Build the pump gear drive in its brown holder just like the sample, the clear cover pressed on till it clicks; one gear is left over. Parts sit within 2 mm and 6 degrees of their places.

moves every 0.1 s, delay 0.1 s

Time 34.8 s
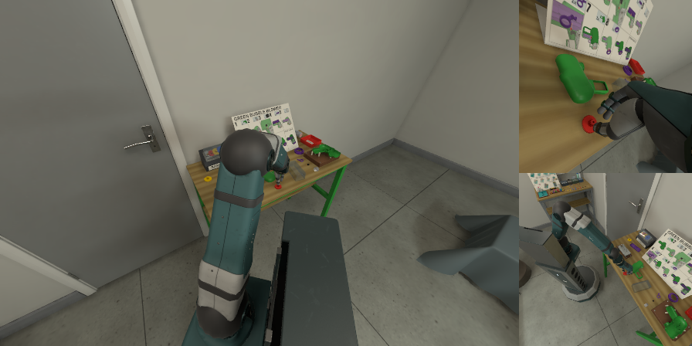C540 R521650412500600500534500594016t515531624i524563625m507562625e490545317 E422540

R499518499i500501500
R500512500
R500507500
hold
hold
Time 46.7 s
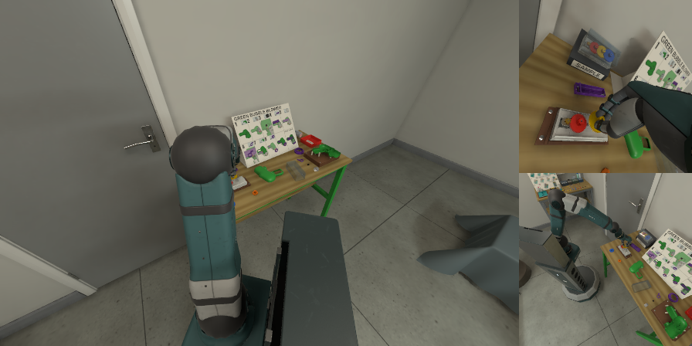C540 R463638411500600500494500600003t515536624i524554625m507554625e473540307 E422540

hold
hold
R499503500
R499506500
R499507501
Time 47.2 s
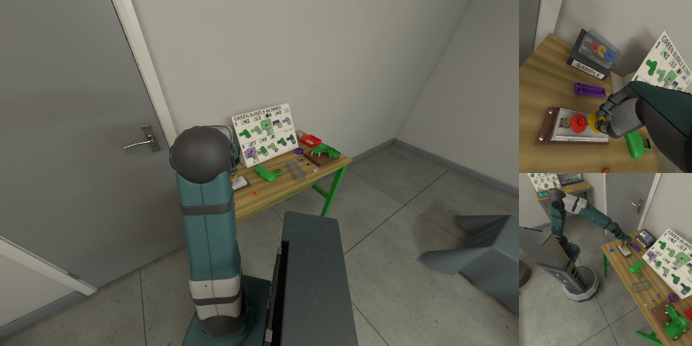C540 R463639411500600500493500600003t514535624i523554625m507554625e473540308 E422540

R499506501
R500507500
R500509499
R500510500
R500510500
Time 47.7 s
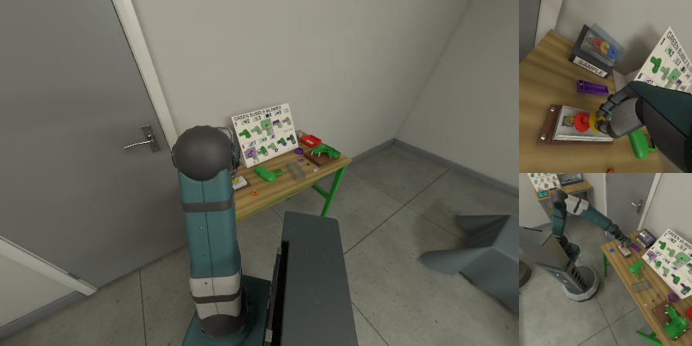C540 R463643412500600500493500600003t514536624i523554625m507554625e473541310 E422540

hold
R500502500
hold
hold
Rt500502500i500499500m500499500
R500499500t500501500i500501500m500500501
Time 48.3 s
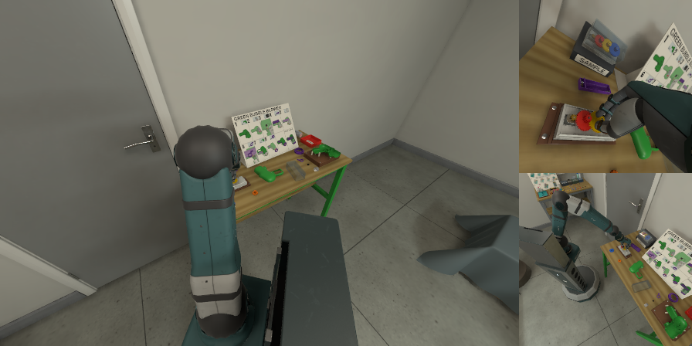C540 R463645412500600500493500600003t514536624i523554625m507554625e473541311 E422540

Rt500498500i500502500m500502500
Rt500496500i500504500m500504500
Rt500493500i500509500m500510499
Rm500509500
Rt501498500
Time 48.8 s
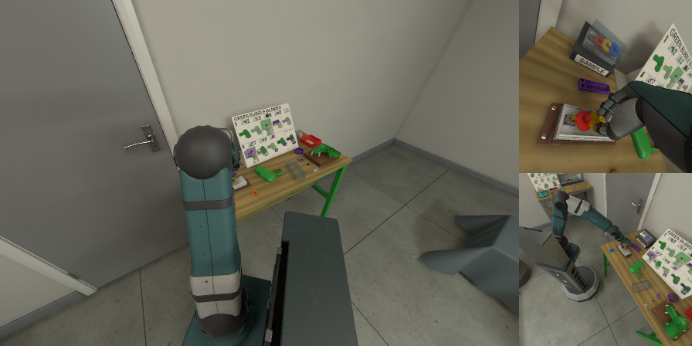C540 R463645412500600500493500600015t514530624i524561625m507561625e473541311 E422540

Rm500502500
R500497500
R500493500
R500488493
R499484480
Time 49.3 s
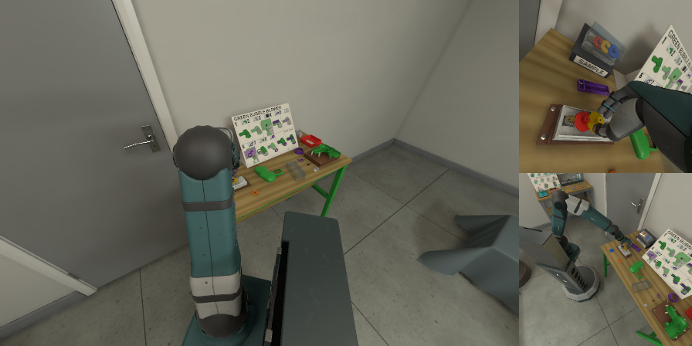C540 R463643412500600500493500600020t515529624i524564625m507565625e473541310 E422540

R499485465500499500500
R499491452
R498503447499499500500
R498516449499498500500
R499525461
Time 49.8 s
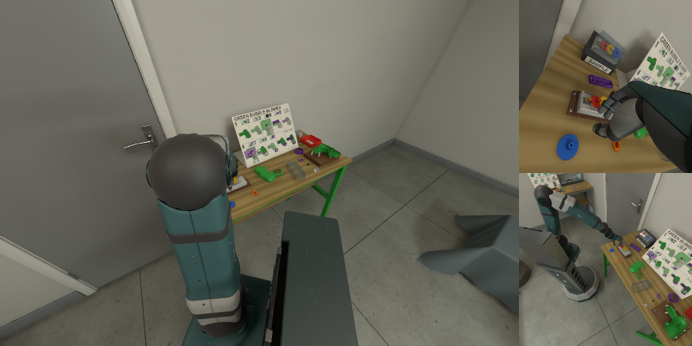C540 R462641388500600500491500600020t515529624i524564625m507565625e474535290 E422540

R499528477
R499522490
R500512497
hold
hold
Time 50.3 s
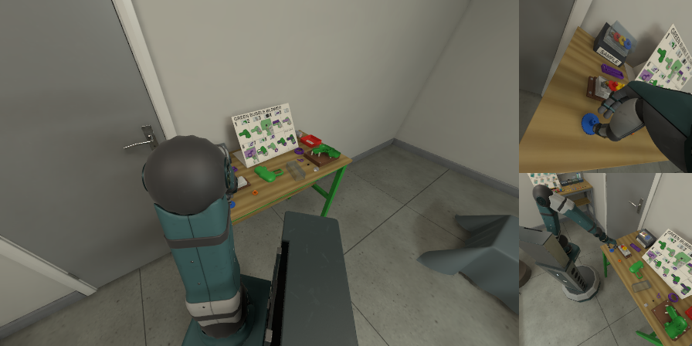C540 R462650381500600500491500600020t515529624i524564625m507565625e474535291 E422540

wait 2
R500509500
R499517500
R499518500
R500512500
R500507499
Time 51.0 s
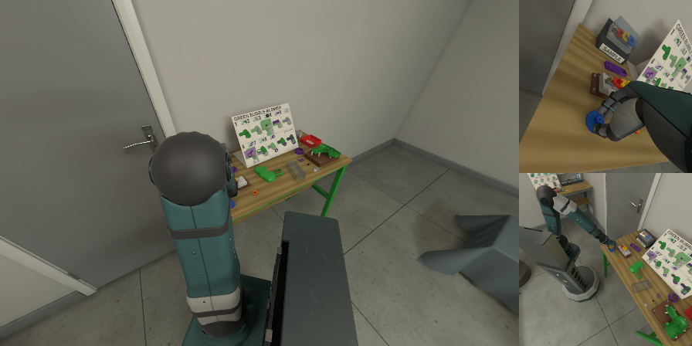C540 R462655381500600499491500600020t515529624i524564625m507565625e474536295 E422540

hold
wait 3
Rt500502500m500499500
Rt500505500i500497500m500496500
hold
Rt500499500i500496500m500496500
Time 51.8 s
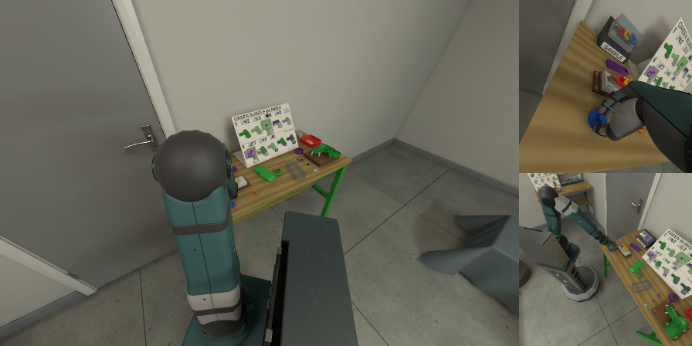C540 R462656381500600500491500600016t515531624i524563625m507562625e473536297 E422540

Rt500498500i500496500m500496500
Rm500496500
Ri500496500m500496500
Ri500496500m500496500
Ri500496500m500496500
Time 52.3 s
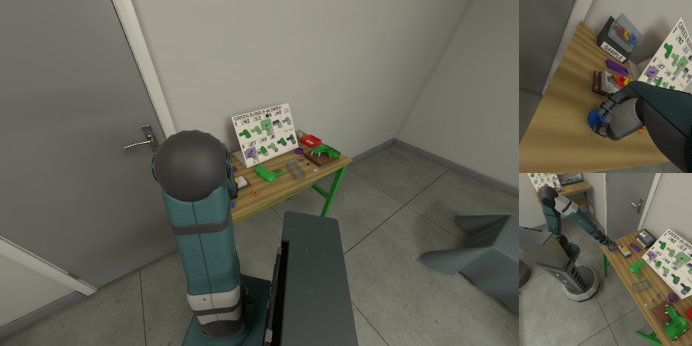C540 R462656381500600500491500600012t515530625i524558625m507557625e474536297 E422540

Ri500501500m500495500
Rt501505499i499500500m499500500
Rt501509498i499498499m499499499
hold
R501493501
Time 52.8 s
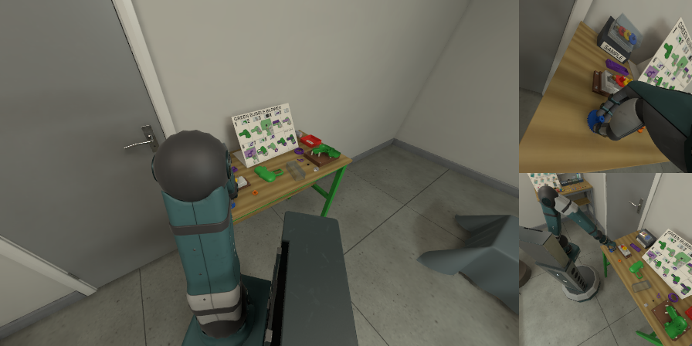C540 R462656381500600500491500600007t515532624i523556625m506554625e474536297 E422540

R501482502
R502469508t500501500i500499500
R503460516500501500500
R506462529500502500500i500498500
R509469542500503500500t500502500
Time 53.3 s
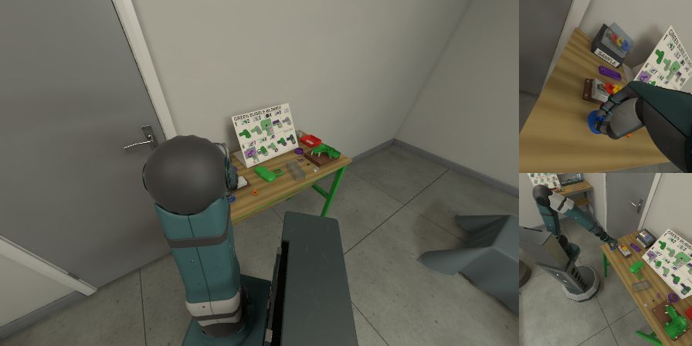C540 R462645385500600500491500600004t515535624i523555625m506553625e474535290 E422540

R511481551500503500500
R512490554500503500500m500499500
R511496546500503500500m500498500
R509499537t500503499i500498499
R506502522501501500500t501504499i500497499m500498499
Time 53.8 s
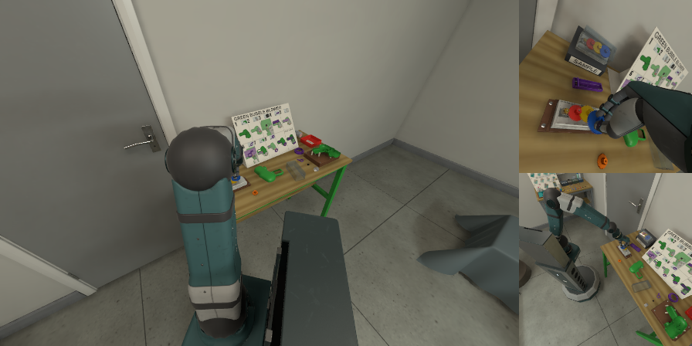C540 R467635409500600499497501600004t515535624i523554625m506553625e475538304 E422540

R503504509t501505499m500498499
R501504502
R501503500501500500500i499497499m500498499
R501503500t500505499
R500502499i499496499
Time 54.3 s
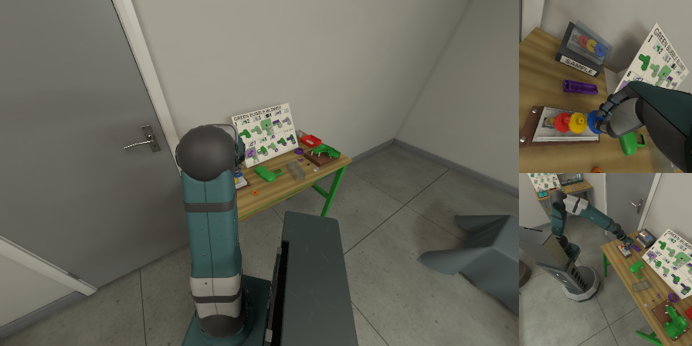C540 R469637415500600500498500600002t516535624i524554625m506552625e475541310 E422540

R500502499
hold
hold
hold
R499501501
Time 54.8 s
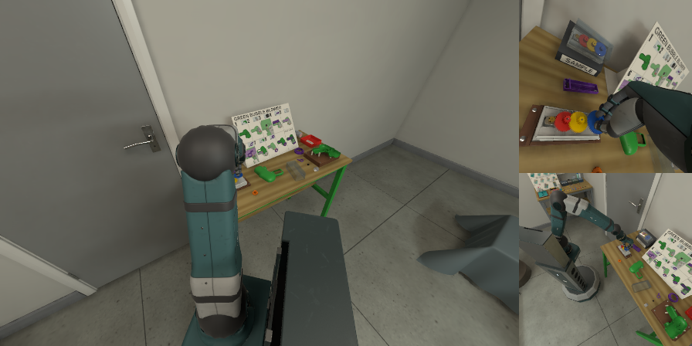C540 R469638415500600500498500600002t515535624i524553625m506552625e475541310 E422540

R498502503501501501500
R498504502
R499505500
R500507500t502505498
R500509500
